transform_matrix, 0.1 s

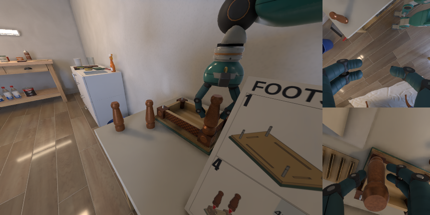R 482 -157 898, 0 -1 -100, 37 93 -1, 40, tips 0 -29 145, 12 28 147, -12 28 147. L 362 302 1105, 0 0 -100, -100 -4 0, 48, tips 0 33 130, 12 -32 131, -12 -32 130. Base. Head 0 28. Camera 199 0 1068, 88 0 -47, 0 -100 0
right matrix: -0.930 0.369 -0.004 0.482 0.369 0.929 -0.011 -0.157 0.000 -0.012 -1.000 0.898; gripper: 0.040; thumb: 0.000 -0.029 0.145; index: 0.012 0.028 0.147; middle: -0.012 0.028 0.147
left matrix: 0.041 -0.999 0.004 0.362 -0.999 -0.041 0.003 0.302 -0.002 -0.004 -1.000 1.105; gripper: 0.048; thumb: 0.000 0.033 0.130; index: 0.012 -0.032 0.131; middle: -0.012 -0.032 0.130
base: 0.000 0.000 0.000
head: 0.001 0.489

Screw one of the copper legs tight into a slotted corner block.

right matrix: -0.936 0.351 0.001 0.482 0.351 0.936 -0.011 -0.158 -0.004 -0.010 -1.000 0.899
left matrix: 0.041 -0.999 0.004 0.362 -0.999 -0.041 0.003 0.302 -0.003 -0.004 -1.000 1.105; index: 0.012 -0.033 0.131; middle: -0.012 -0.033 0.131
